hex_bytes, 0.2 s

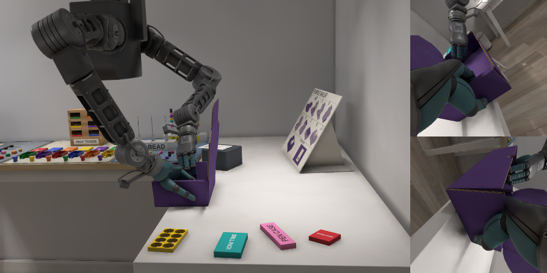R -57 395 1279, 73 65 -20, 17 11 98, 4, tips 12 37 123, 21 56 124, 5 56 124, -12 56 121. L -78 393 1513, 11 99 -9, 8 8 99, 17, tips 19 -34 122, 21 -65 124, 4 -66 123, -12 -67 122. Base. Camera 422, -1 17 99, 100 5 0

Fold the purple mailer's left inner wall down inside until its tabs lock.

800800800800800800FFF8008008008008008008008008008008008008087F281070380E7FCFB6800800800800800800800800800800800800800800800
